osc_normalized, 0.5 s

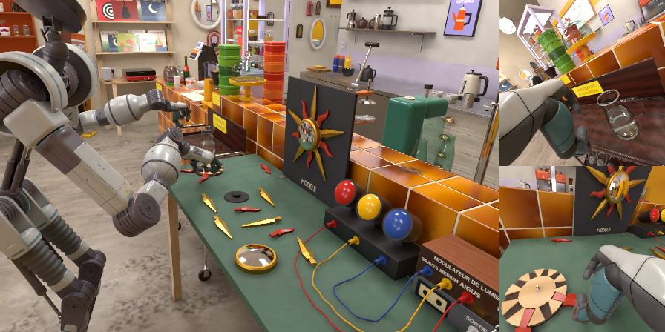R 591 263 42, 17 40 -90, 96 -28 5, 20, tips 24 30 133, 25 85 135, 9 54 92. L 475 715 147, 23 28 -93, -52 -78 -36, 18, tips 24 -31 133, 25 -85 135, 9 -54 93. Base. Camera 572 -1304 707, 12 92 -38, 99 -12 2

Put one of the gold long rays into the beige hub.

[0.280, -0.671, 0.100, 0.007, -0.014, -0.443, 0.69, 0.000, 0.000, 0.000, 0.000, 0.000, 0.000, 0.000, 0.000, 0.000, 0.000, 0.000, 0.000, 0.000, 0.000, 0.000, 0.70, 0.000, 0.000, 0.000, 0.000, 0.000, 0.000, 0.000, 0.000, 0.000, 0.000, 0.000, 0.000]
